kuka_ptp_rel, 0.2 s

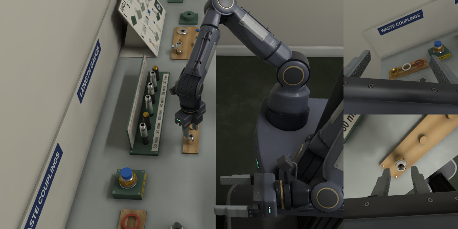R joints 10 52 50 106 -62 68 -68, 417 -45 81, 0 0 -100, -65 -76 0, 37. L joints 59 -31 -5 144 86 60 24, 322 343 321, 98 -7 -21, -15 -89 -43, 110. Torso joints 494. Base. Camera 374 743 1047, 9 -66 -74, -100 -8 -5

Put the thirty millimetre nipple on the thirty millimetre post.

R: PTP_REL {A1 -0.14, A2 1.36, A3 -1.51, A4 0.63, A5 -1.70, A6 -1.72, A7 0.99}
